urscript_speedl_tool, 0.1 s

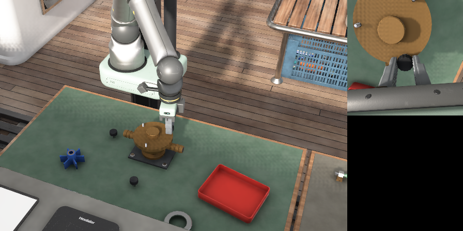R -2 967 1041, 0 100 0, 15 0 99, 25. Camera 1081, 1 66 75, 100 -1 0

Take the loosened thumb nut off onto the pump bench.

speedl(in_tool([0.000, 0.000, 0.000, 0.00, 0.01, -2.07]), a=5)
rq_move(255)
